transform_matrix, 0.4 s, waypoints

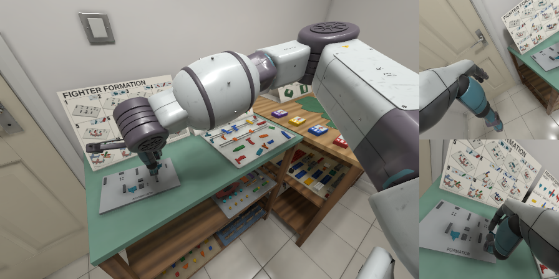R 657 -104 69, 0 0 -100, 94 -33 0, 1, tips 24 43 134, 27 73 135, 9 56 79. L 540 345 243, 0 0 -100, -100 0 0, 119, tips 22 14 152, 30 -130 154, 6 -130 154. Base. Head -34 36. Camera 249 -49 448, 68 -45 -58, -55 -83 0
right matrix: 0.330 0.944 -0.005 0.657 0.944 -0.330 -0.003 -0.104 -0.004 -0.004 -1.000 0.069; gripper: 0.001; thumb: 0.024 0.043 0.134; index: 0.027 0.073 0.135; middle: 0.009 0.056 0.079
left matrix: 0.000 -1.000 -0.002 0.540 -1.000 0.000 0.001 0.345 -0.001 0.002 -1.000 0.243; gripper: 0.119; thumb: 0.022 0.014 0.152; index: 0.030 -0.130 0.154; middle: 0.006 -0.130 0.154
base: 0.000 0.000 0.000
head: -0.587 0.623

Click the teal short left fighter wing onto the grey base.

right matrix: 0.227 0.974 -0.008 0.655 0.974 -0.226 0.009 -0.065 0.007 -0.010 -1.000 0.029; gripper: 0.000; thumb: 0.025 0.047 0.132; index: 0.028 0.070 0.134; middle: 0.009 0.055 0.079
left matrix: 0.000 -1.000 -0.001 0.541 -1.000 0.000 -0.001 0.345 0.001 0.001 -1.000 0.244
head: -0.585 0.624
